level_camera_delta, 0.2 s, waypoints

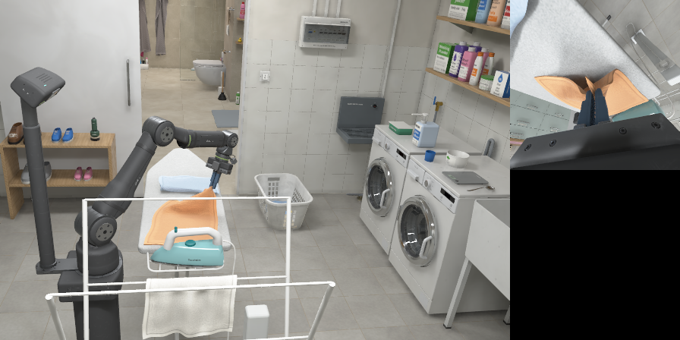R -128 924 1940, -26 92 -28, 89 11 -44, 4. Camera 1928, 3 39 92, 100 -7 0

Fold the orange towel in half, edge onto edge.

R502468427533453503498
